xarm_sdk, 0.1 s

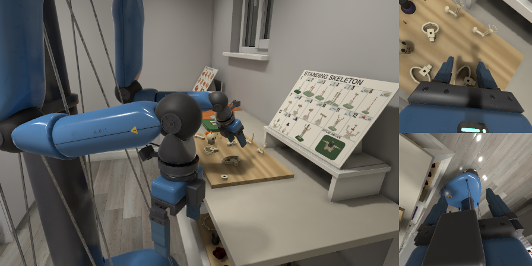R 306 -235 138, -1 0 -100, -38 -92 0, 94. L 437 325 100, 39 42 -82, 73 -68 0, 55. Base. Camera 381 -577 466, -11 93 -35, 99 12 2
right.set_servo_cartesian([306.2, -235.1, 138.1, 179.7, 0.3, -22.6])
right.set_gripper_position(850)
left.set_servo_cartesian([437.3, 324.6, 99.6, -179.7, -34.6, 46.7])
left.set_gripper_position(494)
base.move(0.0, 0.0, 0.0)

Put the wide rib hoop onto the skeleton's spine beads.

right.set_servo_cartesian([306.1, -234.9, 138.2, 179.8, 0.3, -22.6])
left.set_servo_cartesian([417.4, 288.4, 97.4, -179.9, -34.8, 39.6])
base.move(-0.1, 0.2, 0.0)
